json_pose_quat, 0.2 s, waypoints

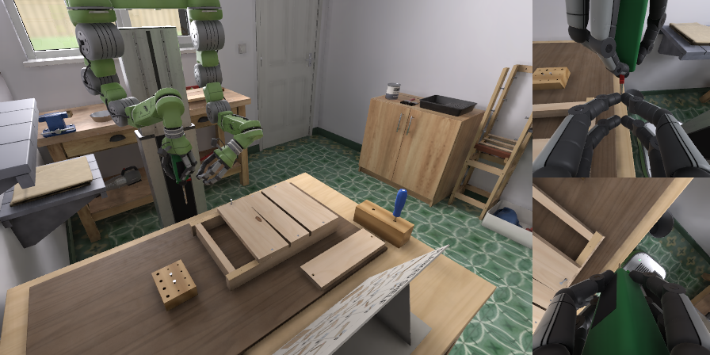R 401 -99 214, -3 -2 -100, -75 -66 3, 18, tips 20 -16 144, 18 18 146, -18 16 145, -18 -17 145. L 408 -23 175, -7 -82 -57, -100 9 0, 0, tips 19 6 147, 18 -7 147, -18 -7 147, -18 7 147. Base. Camera 1263 -319 700, -71 48 -52, 57 82 -1
{"right": {"position": [0.401, -0.099, 0.214], "rotation": [0.014, 0.910, -0.413, -0.010], "gripper": 0.018, "thumb": [0.020, -0.016, 0.144], "index": [0.018, 0.018, 0.146], "middle": [-0.018, 0.016, 0.145], "ring": [-0.018, -0.017, 0.145]}, "left": {"position": [0.408, -0.023, 0.175], "rotation": [0.341, 0.597, -0.654, 0.315], "gripper": 0.000, "thumb": [0.019, 0.006, 0.147], "index": [0.018, -0.007, 0.147], "middle": [-0.018, -0.007, 0.147], "ring": [-0.018, 0.007, 0.147]}, "base": [0.000, 0.000, 0.000]}

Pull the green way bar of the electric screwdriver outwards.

{"right": {"position": [0.401, -0.099, 0.215], "gripper": 0.004, "thumb": [0.019, 0.019, 0.120], "index": [0.018, -0.035, 0.104], "middle": [-0.018, -0.034, 0.103], "ring": [-0.018, 0.034, 0.103]}, "left": {"position": [0.407, -0.038, 0.172], "rotation": [0.337, 0.605, -0.649, 0.314], "thumb": [0.019, 0.000, 0.144], "index": [0.018, 0.000, 0.144], "middle": [-0.018, -0.003, 0.145], "ring": [-0.018, 0.003, 0.145]}}
